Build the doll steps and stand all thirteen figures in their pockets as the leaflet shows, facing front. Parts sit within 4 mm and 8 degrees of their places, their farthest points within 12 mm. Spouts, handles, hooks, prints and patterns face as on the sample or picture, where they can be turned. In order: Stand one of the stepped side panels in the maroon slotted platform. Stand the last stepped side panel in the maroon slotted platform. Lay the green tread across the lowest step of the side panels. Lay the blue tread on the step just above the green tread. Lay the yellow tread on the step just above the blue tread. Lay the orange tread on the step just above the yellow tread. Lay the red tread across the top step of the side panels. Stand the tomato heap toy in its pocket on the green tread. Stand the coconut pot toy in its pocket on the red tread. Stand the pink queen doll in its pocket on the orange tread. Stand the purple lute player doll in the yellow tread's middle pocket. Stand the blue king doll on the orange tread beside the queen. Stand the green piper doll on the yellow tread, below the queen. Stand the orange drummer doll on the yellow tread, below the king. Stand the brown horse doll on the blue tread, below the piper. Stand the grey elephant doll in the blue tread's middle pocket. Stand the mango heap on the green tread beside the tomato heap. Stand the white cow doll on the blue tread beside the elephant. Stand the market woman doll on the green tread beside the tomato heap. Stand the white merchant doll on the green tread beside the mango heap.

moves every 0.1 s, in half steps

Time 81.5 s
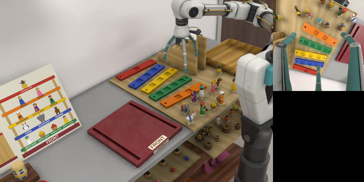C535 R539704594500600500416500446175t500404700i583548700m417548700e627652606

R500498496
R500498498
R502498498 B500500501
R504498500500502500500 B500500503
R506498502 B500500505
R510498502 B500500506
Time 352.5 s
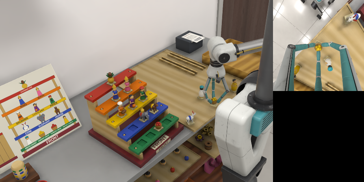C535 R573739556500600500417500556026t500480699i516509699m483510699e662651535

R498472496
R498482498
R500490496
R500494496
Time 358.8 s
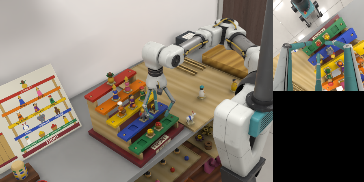C535 R506714508500600501406499535055t500466699i529517699m471517699e581649555

R593500560500454498500
R571508543500468498500
R548508527500480498500
R534508519500486498500
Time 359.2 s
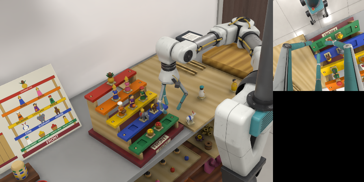C535 R517715516500600500401500517055t500466699i529517699m471517699e598650557

R540514525500484498500
R557522537500478500500
R583536554500468500500e622514490
R603550564500458500500e642516481
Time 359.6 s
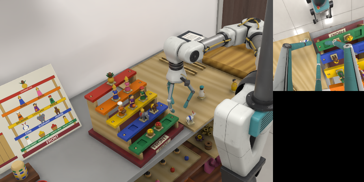C535 R527719523500600500400500503055t500466699i529517699m471517699e609652556

R605568564500448500500e641520473
R591578556500444500500e623522470
R563574537500454500500
R534560521502468500500
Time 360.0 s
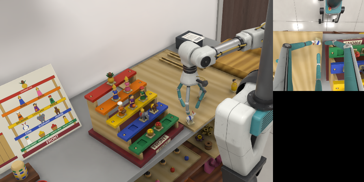C535 R541731532500600499403499476055t500466699i529517699m471517699e629655552

R514540506
R502522500502492500500
hold
R500502498
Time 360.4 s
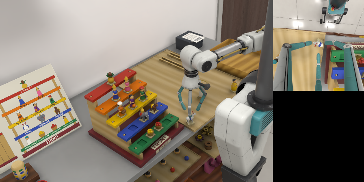C535 R542736533500600500404500471055t500466699i529517699m471517699e631657552

hold
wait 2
R500510496
R502522496
R502538496
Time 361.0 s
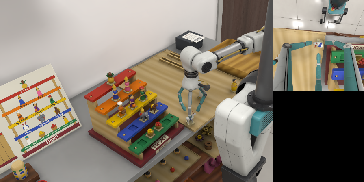C535 R542737533500600500404500471055t500466699i529517699m471517699e631658551

R500544496
R500544496
R500534496500500500500
R500520496
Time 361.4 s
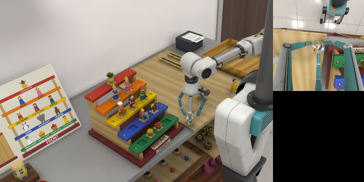C535 R542744533500600500404500471055t500466699i529517699m471517699e631661551

R500508496
hold
Rt500502500i498499500m502499500
Rt500508500i493496500m507496500
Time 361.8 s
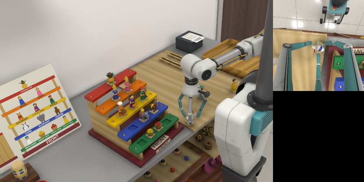C535 R542746532500600500404500471054t500466699i529517699m471517699e631661551

Rt500511500i490494500m510494500
Rt500511500i490494500m510494500
Rt500511500i490494500m510494500
Rt500501500i498499500m502499500
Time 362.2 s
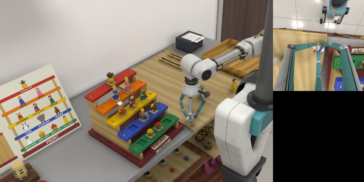C535 R542746532500600500404500471025t500481699i516509699m484509699e631661551

Rt500505499i493496498m507496498
Rt500505498i492496497m508496497
Rt500506499
R500486498t500504499i492497498m508497498
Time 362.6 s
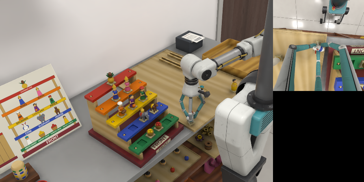C535 R542746532500600500404500471019t500485698i514507698m486507698e631661551

R500472496
R500454496t500503499
R498444496
R498448498
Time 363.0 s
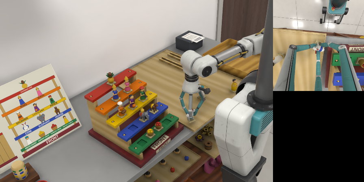C535 R542740532500600500404499471018t500485698i514507699m486507699e631659551

R500460498500500498500
R500472498
R500482498
hold
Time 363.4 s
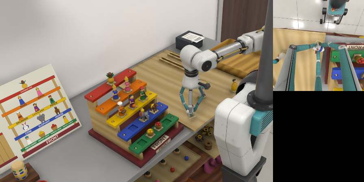C535 R542735533500600500404500471018t500485698i514507699m486507699e631657552

hold
hold
R500496496
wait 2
R498482496500502500500
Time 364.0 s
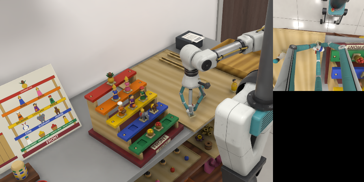C535 R542734532500600500404500471018t500485698i514507699m486507699e631657552

R492464494500508502500
R474434486502522502500i492498497e484474508
R452412473504534504500m508498497e460464515
R423396459504544504500
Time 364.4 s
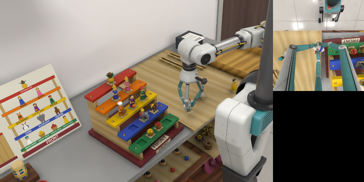C535 R537724530499600501402499483018t500485698i514507698m486507699e628654553

R395392446504546506500
R375398438504544506500
R363406431502542506500t500502500
R357416427502540506500
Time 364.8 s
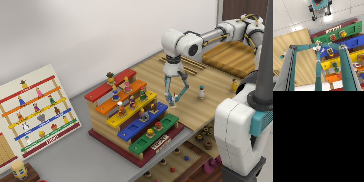C535 R517708522496600504400496507018t500485698i514507698m486508698e606647557

R353424427502542506500e338454489
R351438423502546508500
R349456423502552508500
R353496423502562512500
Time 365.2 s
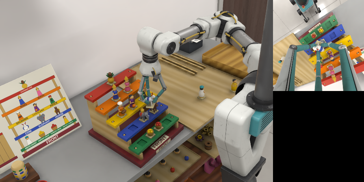C535 R493699510494600506406492533018t500485699i514507698m486508698e578640553

R365538431502568514500
R399580446502564514500
R435600465502554514500
R468590479500536510500
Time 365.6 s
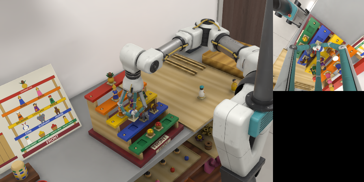C535 R476711502490599510423486563018t500485699i514507698m486508698e559645547

R488566492500520508500t500503499e496536498
R498538494500510504500
R500522496
R500514496m509498498
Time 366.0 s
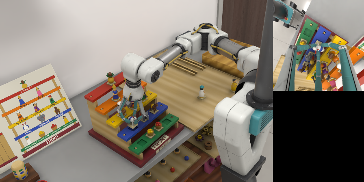C535 R476718502489599510428485568018t500486698i514507698m486508698e559649547

Ri491498498
Rt500502499
hold
hold
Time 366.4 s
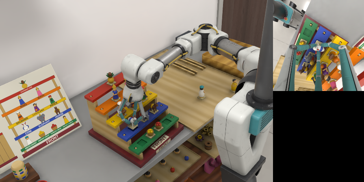C535 R476719502489599510428485568018t500486698i514508699m486508699e559650547

R500504496500498500500
R500508494
R500510496
R500508496500498500500
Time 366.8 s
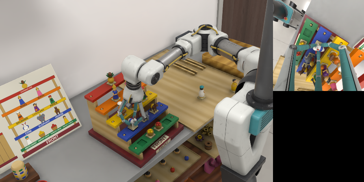C535 R476720502489599510427485567018t500486698i514508699m486508699e559651547

R498508496
R500510496
R500508496
R500506496
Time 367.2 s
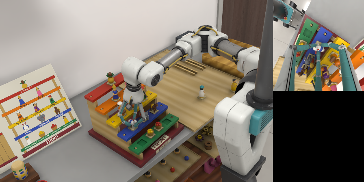C535 R475722501489599510427485567018t500486698i514508699m486508699e559652547

hold
hold
hold
Rt500501500i493498498m507498498
Ri498499500m502499500
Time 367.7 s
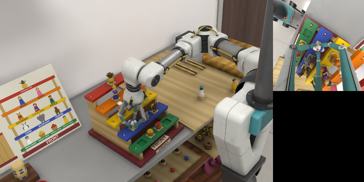C535 R475722501489599510427485567019t500485698i514508699m486508699e559652547

Rt500499500i501500500m499500500
Rt500499500i501501500m499501500
Rt500498500i501501500m499501500
Rt500497500i502501500m498502500
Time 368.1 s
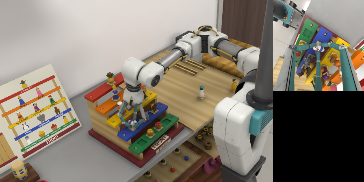C535 R475722501489599510427485567023t500484698i516509699m484509699e559652547

R500498498t500494500i505503500m495503500
Rt500488501i510506500m491506500
Rt500486501i511507500m489506500
Rm492505500
